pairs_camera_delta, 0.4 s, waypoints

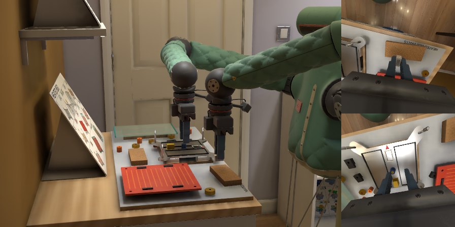R 46 79 1479, 2 97 23, 20 23 -95, 35. L 143 118 1314, 1 97 23, 16 23 -96, 13. Base. Camera 501, -1 -97 -23

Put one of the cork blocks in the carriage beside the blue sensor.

R: position x=-46 y=-3 z=+2 rotation rx=+0.4 ry=+29.0 rz=+7.3 grip=+31 | L: position x=-1 y=-1 z=+2 rotation rx=+0.0 ry=-0.1 rz=+0.0 grip=-13
